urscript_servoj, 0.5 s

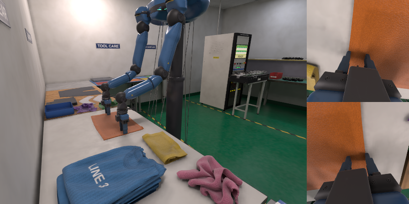R joints -4 9 65 0 -73 6, 463 -192 797, 0 0 -100, -4 -100 0, 44. L joints -3 11 61 0 -72 2, 478 193 797, 0 0 -100, -3 -100 0, 44. Torso joints 837. Base. Camera 819 1080 1278, -52 -80 -29, -84 55 -1
servoj([-0.0634, 0.1502, 1.1264, -0.0020, -1.2783, 0.1050]) # right
rq_move(136) # right
servoj([-0.0589, 0.1971, 1.0628, -0.0049, -1.2603, 0.0350]) # left
rq_move(136) # left
set_torso([0.837])
set_base([0.000, 0.000, 0.0000])

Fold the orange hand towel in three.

servoj([-0.0620, 0.1560, 1.1051, -0.0014, -1.2609, 0.1034]) # right
servoj([-0.0568, 0.2044, 1.0416, -0.0015, -1.2481, 0.0319]) # left
set_base([0.000, 0.000, -0.0001])
